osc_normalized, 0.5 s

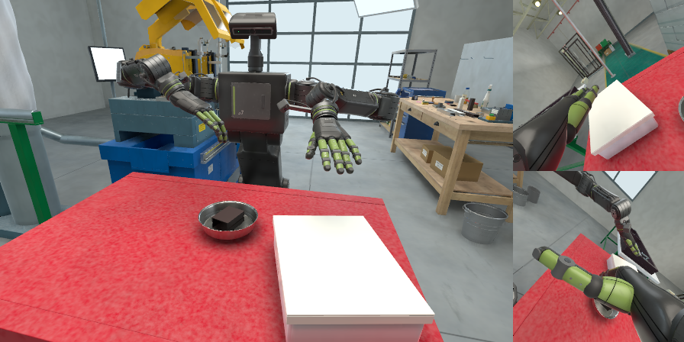R 492 -43 197, 1 10 -99, 9 99 10, 81, tips 123 19 42, 22 110 123, 4 119 124, -14 116 119, -37 122 87. L 612 297 163, 29 6 -95, -93 -19 -30, 29, tips 55 -104 75, 27 -143 97, 5 -153 102, -17 -142 102, -40 -122 85. Camera 1216 278 399, -91 -20 -36, -22 97 1

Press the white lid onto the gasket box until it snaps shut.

done
